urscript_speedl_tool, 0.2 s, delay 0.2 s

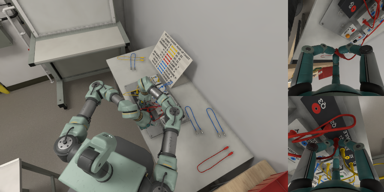R 11 979 610, 1 100 -1, -83 2 56, 16, tips 0 -16 147, 14 8 146, -14 9 146. L 45 884 407, 48 87 11, -10 -7 99, 11, tips 0 16 132, 11 -6 131, -10 -6 131. Base. Camera 1044, 0 82 57, 100 0 0

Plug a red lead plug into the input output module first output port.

speedl(in_tool([0.000, 0.000, 0.000, 0.00, 0.00, 0.00]), a=5) # right
rq_move(225) # right
set_thumb([0.000, 0.000, 0.000]) # right
set_index([0.000, 0.000, 0.000]) # right
set_middle([0.000, 0.000, 0.000]) # right
speedl(in_tool([0.000, 0.000, 0.000, 0.00, 0.00, 0.00]), a=5) # left
rq_move(255) # left
set_thumb([0.000, 0.000, 0.000]) # left
set_index([0.000, 0.000, 0.000]) # left
set_middle([0.000, 0.000, 0.000]) # left
set_base([0.000, 0.000, 0.00])
